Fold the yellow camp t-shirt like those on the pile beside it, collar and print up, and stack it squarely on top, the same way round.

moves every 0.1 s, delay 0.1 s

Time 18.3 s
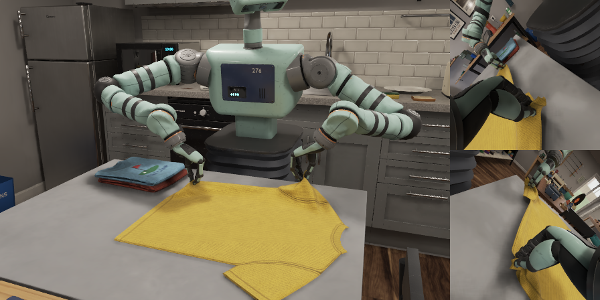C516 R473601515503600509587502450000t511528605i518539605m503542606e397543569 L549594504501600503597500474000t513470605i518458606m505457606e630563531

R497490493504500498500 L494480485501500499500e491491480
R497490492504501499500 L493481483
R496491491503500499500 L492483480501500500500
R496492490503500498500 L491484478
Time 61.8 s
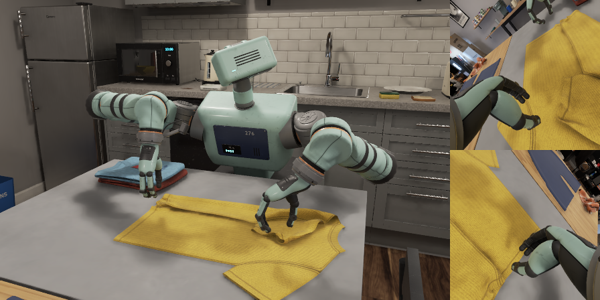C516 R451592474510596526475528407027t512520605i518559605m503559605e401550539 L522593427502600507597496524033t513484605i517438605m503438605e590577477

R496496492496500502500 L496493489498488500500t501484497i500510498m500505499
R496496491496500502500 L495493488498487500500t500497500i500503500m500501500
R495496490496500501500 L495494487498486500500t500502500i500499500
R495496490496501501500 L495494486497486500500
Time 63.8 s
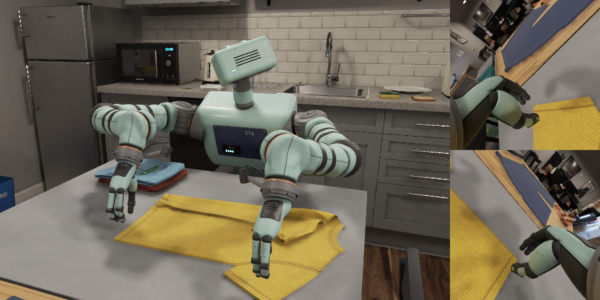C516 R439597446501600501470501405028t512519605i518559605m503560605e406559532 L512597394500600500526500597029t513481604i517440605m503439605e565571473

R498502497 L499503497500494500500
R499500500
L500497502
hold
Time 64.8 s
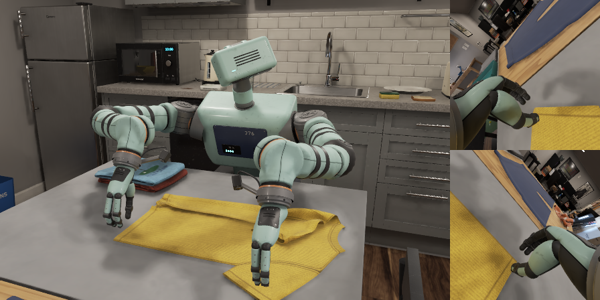C516 R438598445500600500470500405028t512519605i518559605m503560605e406560532 L511598393500600500521500598029t513481604i517440605m503439605e563571473

hold
R500502501 L502502502
R501505501 L503506502
R501508500 L504508501
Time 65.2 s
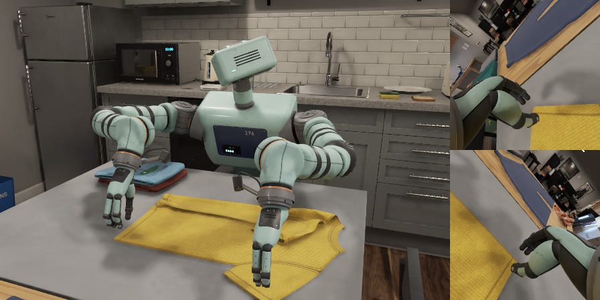C516 R438600444500600500470500405028t512519605i518559605m503560605e406561532 L512600393500600500521500598029t513481604i517440605m503439605e564572473

R501509500 L504509501
R501509500 L504510501
R501509500 L504509501
R501509501500500499500 L503508501
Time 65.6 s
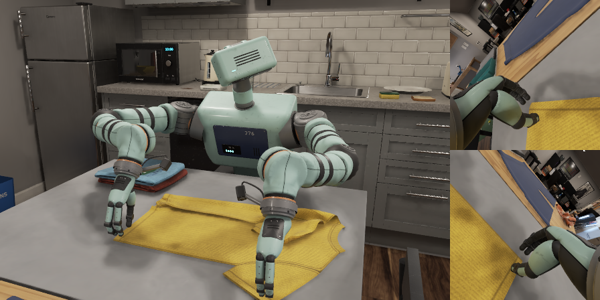C516 R438605444500600500470500405028t512519605i518559605m503560605e406563531 L514605393500600500521500598029t513481604i517440605m503439605e566574473

R501507501 L502507501
hold
L501499502
L501498502
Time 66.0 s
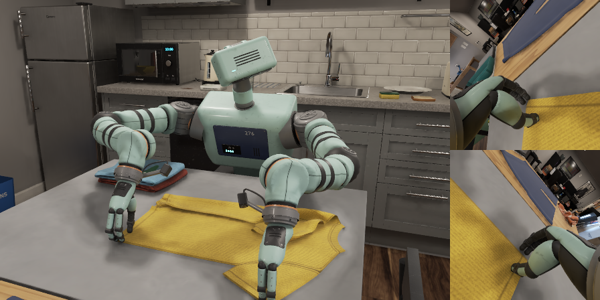C516 R439607444501600500470500405028t512519605i518559605m503560605e406564531 L514607392500600500521500598029t513481604i517440605m503439605e566576473

hold
R500499501
R500500501 L500500502
L500501502
R500500501 L501502502
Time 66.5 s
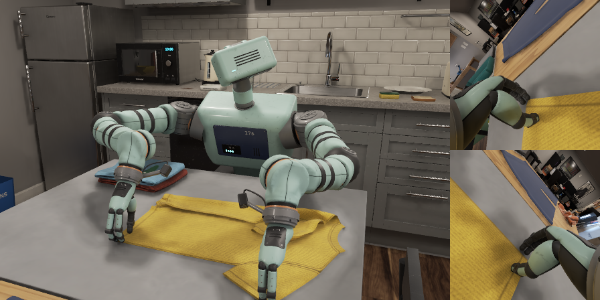C516 R439607444501600500470500405028t512519605i518559605m503560605e406565531 L514608392500600500521500598029t513481604i517440605m503439605e566576473

L501502502
R500500502 L501502502
hold
R501500501 Lt499502500
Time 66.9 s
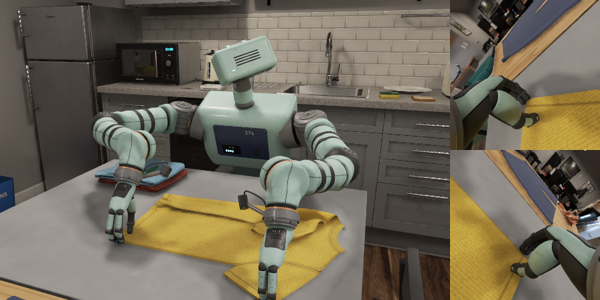C516 R438608444501600500470500405028t513519605i518559605m503560605e406565531 L514608393500600500521500598029t513481604i517440605m503439605e566576473

R501501500 L500502501t499502501
R500501500
Lt500502501
L501503501t500503501
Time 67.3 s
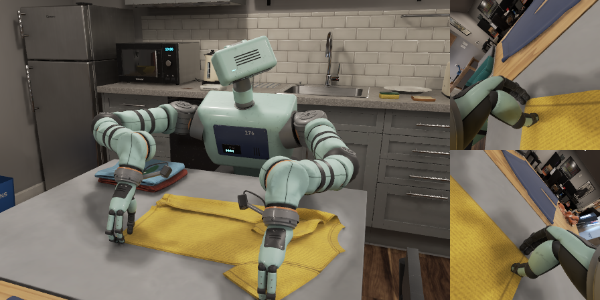C516 R439608444501600500470500405028t512519604i518559605m503560605e406565531 L514608393500600500521500598028t513480604i517440605m503439605e565576473

R500501501
Rt501500500 Lt500504501
R500501500
hold
Lt500505500
Rt500503500i500497500m500498500 Lt500499500i500502500m500502500
R501501501t500505500i500495500m500495500 L501502502t500496500i500504500m500504500
R501501502 L501502503i500504500m500505500
R501501502t501505500i500495500m500495500 Li500504500m500505500
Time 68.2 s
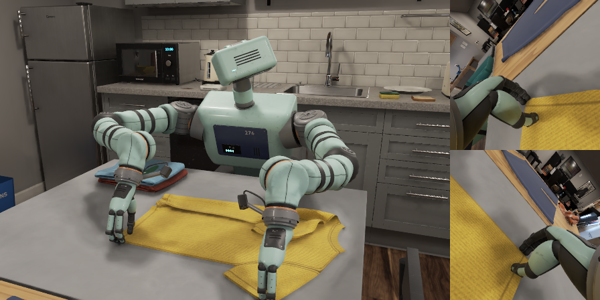C516 R439608444501600500470500405024t512520604i518556605m503557605e406565531 L514608393500600500521500598024t512479604i517442605m503442605e566576473

R500501502t501505500i500495500m500495500 L501502502t500496500i500505500m500505500
R500501502i500495500m500495500 L501503503m500505500
R501501503t500505500i500495500m500495500 L501503503t500496500i500505500m500505500
Rt500505500i500495500m500495500 L501502502t500497500i500505500m500505500
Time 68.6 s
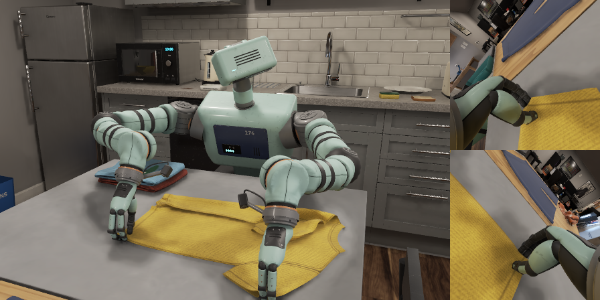C516 R439608445501600500470500405014t513524605i518551605m503551605e406565531 L514608394500600500521500598015t512475604i517447605m504448605e567577473

R501501502t500505500i500494500m500495500 L501502502t500497500i500505500m500505500
R501502502t500505500i500494500m500495500 L501503502t500496500i500505500m500505500
R501501502t500506500i500494500m500495500 L502503503i500505500m500505500
R500501502t501506500i500493499m500495500 Lt501496500i500505500m500505500
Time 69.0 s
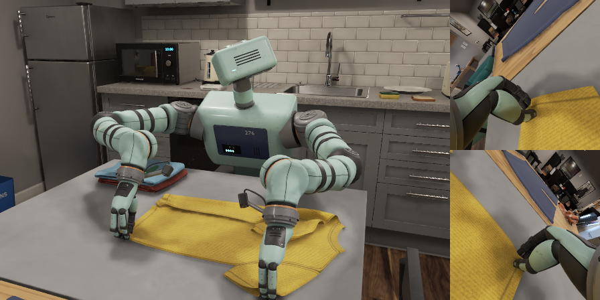C516 R439608446501600500470500405005t512528605i518545606m503546605e405565532 L514608395500600500521500598006t512472604i517452605m504453605e568577473

R500502501t500507500i500493498m500495500 Lt500496500i500506500m500505500
Rt500503499m501494499 Li500506499m500505500
Rt501512496i499492497m501495497 Lt500495500i500506498m500505500
R500502500t503526489i497483492m501490495 Lt501493498i500506498m500503499
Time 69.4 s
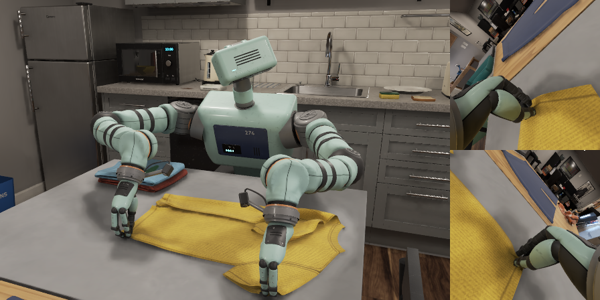C516 R439608446501600500470500405001t513529606i518542606m503543607e405565532 L515608395500600500521500598000t513470605i518457606m503459606e569577473

Rt505538480i496476486m501487492 Lt502479492i498515494m501507496
Rt506541476i496474484m502486491 Lt504467482i497523488m501511493
Lt505464478i496525485m501512492
L500503500t505464478
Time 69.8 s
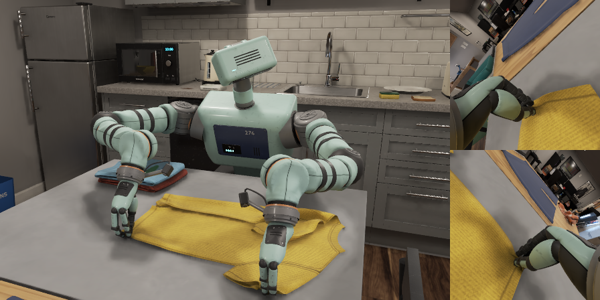C516 R439608446501600500470500405000t513530605i518542605m503542606e405565532 L515608395500600500521500598000t512467604i519459605m504465603e569577473

Lt507466479i496525485m501507495
Lt507467480
R500501501 Lm501507496
hold
Rt506540477
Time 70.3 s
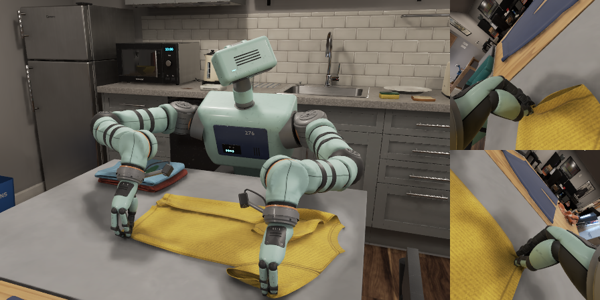C516 R439608446501600500470500405000t512530605i518542606m502542606e405565532 L515608395500600500521500598000t511465603i518460605m504465603e569577473

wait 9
Lt507467480m501508495
hold
hold
hold
R501499502 L502497504
R501496503500499501500 L504491507
R501494503i496473484 L504486510
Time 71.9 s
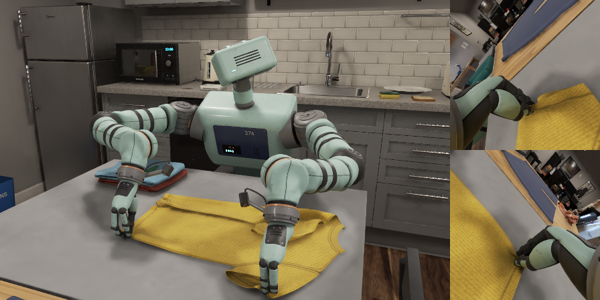C516 R439607446500600500471500404000t512530605i518542606m502542606e405565532 L515607396500600500521500598000t511465603i518459605m504465603e570577473

R501492504 L504483511
R501491506 L504483512
R501492506 L504483513500500499500
R502492505499500501500 L504483513500501499500
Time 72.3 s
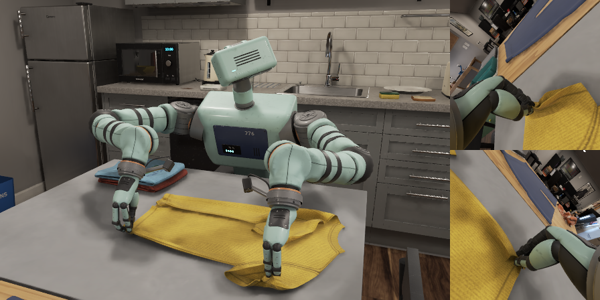C516 R440604448500600500471500404000t512530605i518543606m502542606e404563533 L517600401500600499521501598000t511465603i518459605m504465603e575575473

R502492505 L505483513
R502493506499500501500 L505483514500501500500
R502493506498500501500 L505482515500502500500
R502493506 L504483515501502500500
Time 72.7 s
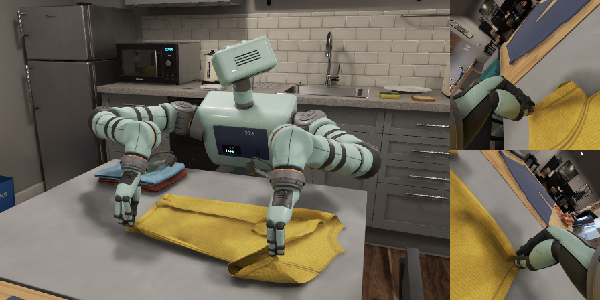C516 R441602450498600497471497404000t512530605i518543606m502542606e403561534 L519593406500600499523501597000t511465603i518459605m504465603e580572474

R502493506498500500500 L504483514501502500500
R502493506498500500500 L505484514
R502494507498500501500 L505484515500502500500
R502494507498500501500 L505485515500502500500
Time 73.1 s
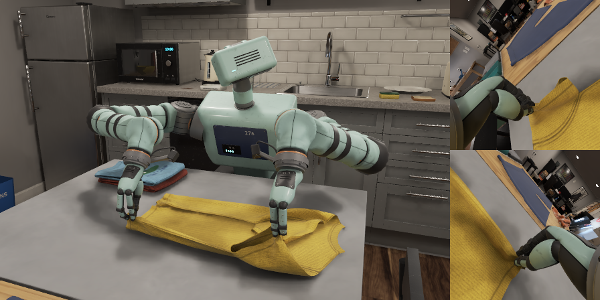C516 R441599452497600495471494404000t512530605i518543606m502542606e402560536 L521586412500600499526501597000t511465603i518459605m504465603e585569475

R502494506498500501500 L504486515500502500500
R502495506498500501500 L505486515501503500500
R502495506498500500500 L505487515501503500500
R502495506498500500500 L504488514500503500500
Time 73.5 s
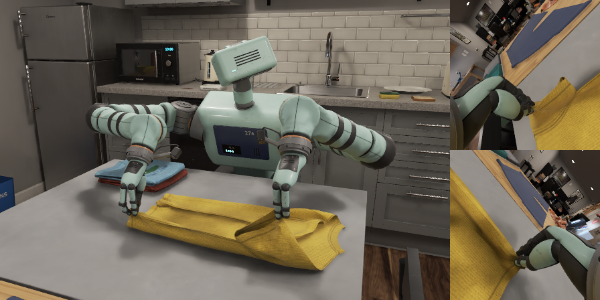C516 R442597454496600491471491405000t512530605i518543606m502542606e401559537 L523581418500600499530500596000t511465603i518459605m504465603e589566477

R502496506498500501500 L504489513
R502496506498500501500 L504490512500502500500
R502496506 L504491512501503500500
R501497505499500501500 L504492511
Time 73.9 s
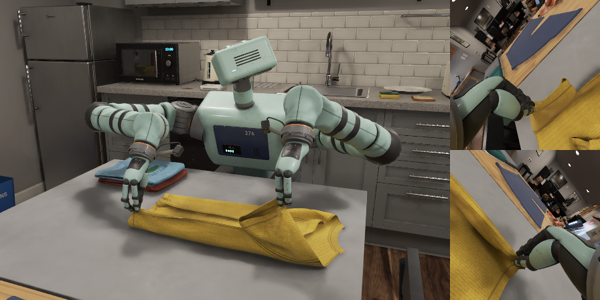C516 R443596456495599489471488405000t512530605i518543606m502542606e400558538 L525577424500600499533500594000t511465603i518460605m504465603e592564478

R501497504498500501500 L503493510500501500500
L502495506500501500500
hold
hold
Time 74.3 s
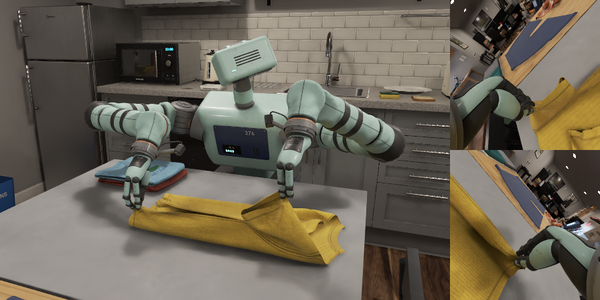C516 R443595457495599487471486405000t512530605i518543606m502542606e399558539 L526575426500600500534500594000t511465603i518460605m504465603e594563479

hold
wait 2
L499498501
hold
hold
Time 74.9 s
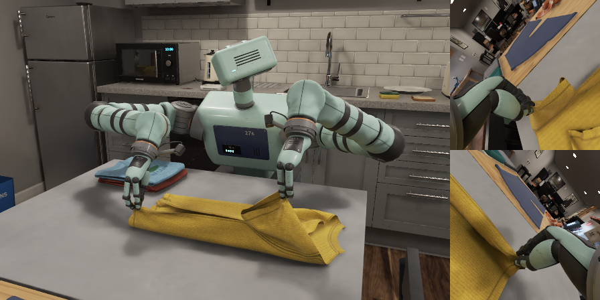C516 R443596457495599487471486405000t512530605i518543606m502542606e399558539 L525575426500600500534500594000t511465603i518460605m504465603e594563479

hold
R500499502 L500498502
R500499503499500500500 L502499506
R501499504498500500500 L503500510499501500500
R502498505497500501500 L504501512499502500500
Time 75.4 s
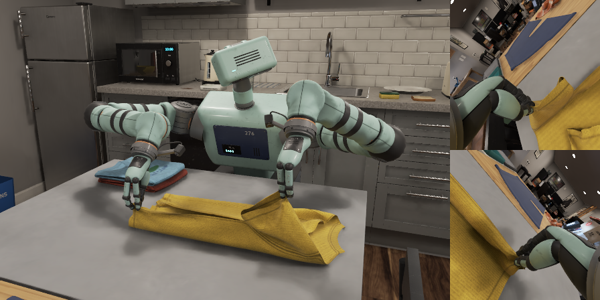C516 R443596457495599486471485405000t512530605i518543606m502542606e399558539 L526576428500600499535501594000t511465603i518460605m504465603e595563480

R502498506497500501500 L504501512499502500500
R502499506497500501500 L504501513498501501500
R501500506497500501500 L505503513498501501500i496524485
R501500506497500501500 L505504514499502501500
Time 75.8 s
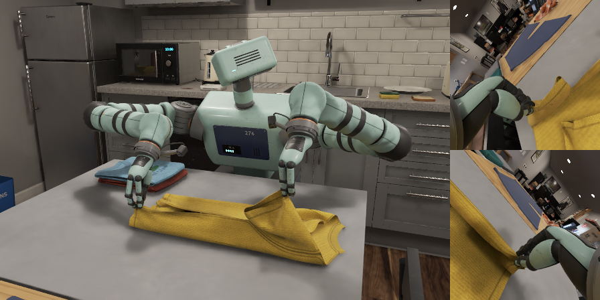C516 R444596459493598481472480406000t512530605i518543606m502542606e398559541 L528577433499600496537504593000t511465603i518460605m504465603e601564482

R501500506497500501500 L504504514499502501500
R502500506496500501500 L504504514499502500500
R502500506496500501500 L505505514499502500500
R502501507497500501500 L505507514498502500500
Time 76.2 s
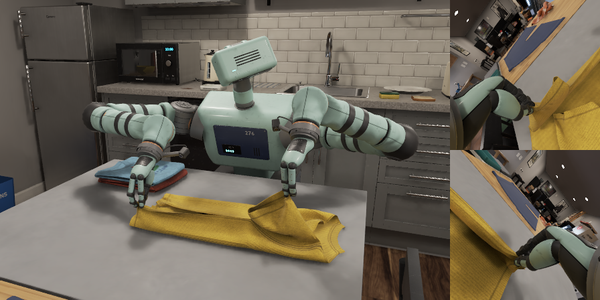C516 R445597461491597476472474408000t512530605i518543606m502542606e397560542 L530580438498600494540506592000t511465603i518460605m504465603e606564485

R503501507497500501500 L504508514498502501500
R502502507496500502500 L504509513498502501500
R502503507496500502500 L505511513499502500500
R502503506497500501500 L504511513499502500500
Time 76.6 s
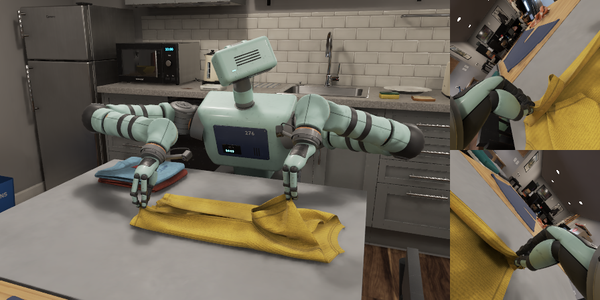C516 R446598464489595470473469409000t512530605i518542606m502542605e396561543 L532585444497600491543509590000t511465603i518460605m504465603e612565489

R502503506497500501500m502487493 L504511513498502501500
R502503507496500501500 L504511513498502501500
R502503506496500501500 L504510513498502500500
R502504506497500501500m501487492e500503500 L504510513499502500500
